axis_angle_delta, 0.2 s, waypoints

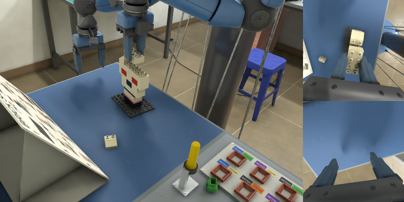R 340 -290 58, 0 0 -100, 99 -16 0, 80. L 317 -74 188, 0 0 -100, -99 15 0, 31. Base. Camera 785 457 539, -58 -55 -59, -72 69 7

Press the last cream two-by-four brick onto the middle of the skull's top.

right position: 0.0 0.0 0.1
left position: 0.0 0.2 -1.2; gripper: 0.0
base: 0.0 0.0 0.0
